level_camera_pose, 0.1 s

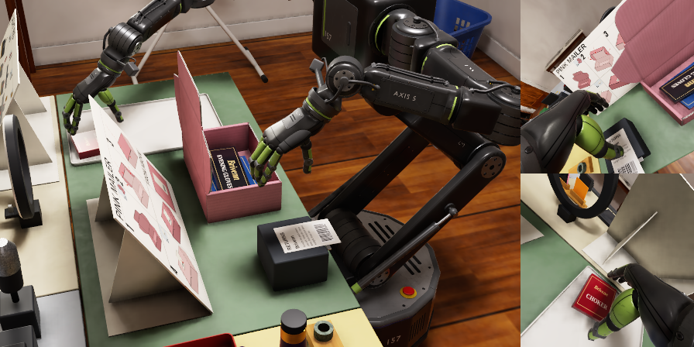R -403 916 1508, 2 100 0, -91 2 -42, 96, tips 15 -13 122, 21 105 124, 4 108 125, -13 108 121, -28 103 103. L 42 786 1123, -1 100 -1, 97 1 23, 80, tips 15 1 124, 21 -94 126, 4 -94 125, -12 -95 122, -28 -95 107. Base. Camera 984, 0 58 82, 100 0 0
R399729627502600500409502458096t500500500i500500500m500500500r500500500l500500500 L511697531499600499597501523080t500500500i500500500m500500500r500500500l500500500 B500500500

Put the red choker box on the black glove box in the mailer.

R396730625501600500409501458096i500502500m500499499l499502499 L511696531499600499597501523080
